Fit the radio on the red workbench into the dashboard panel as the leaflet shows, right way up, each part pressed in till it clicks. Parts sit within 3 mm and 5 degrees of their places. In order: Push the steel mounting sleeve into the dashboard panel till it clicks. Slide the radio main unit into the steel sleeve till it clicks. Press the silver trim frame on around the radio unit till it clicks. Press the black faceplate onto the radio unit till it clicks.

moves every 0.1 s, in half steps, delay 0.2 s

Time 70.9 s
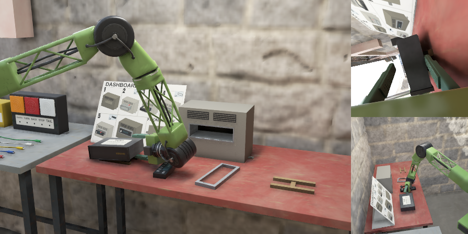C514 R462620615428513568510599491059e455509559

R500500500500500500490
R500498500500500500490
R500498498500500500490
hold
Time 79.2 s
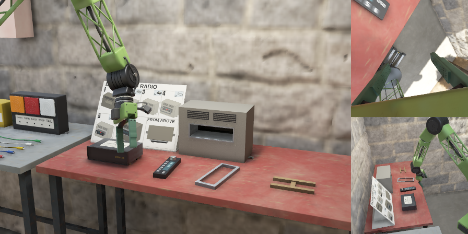C514 R463603552512586450546450427103e408445565

R499480446455490466500
R497478440453488462500
R496476433451486462500
R498474436449484463500
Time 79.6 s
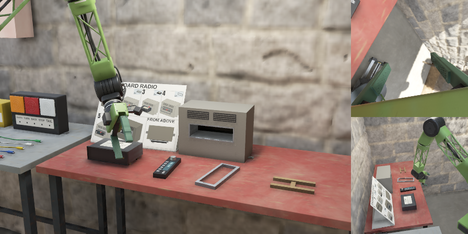C514 R462598540537558427533418452103e411451572

R508482455455482466500
R520492478464482471500
R524498504474484476500
R522500522482486480500
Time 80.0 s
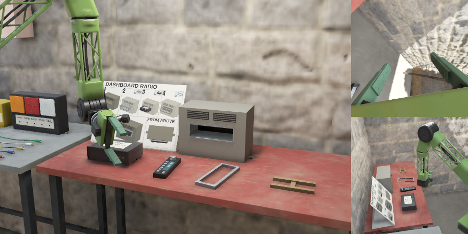C514 R463595530555526420517403480103e422465577

R514502519489492489500
R505502507
hold
hold
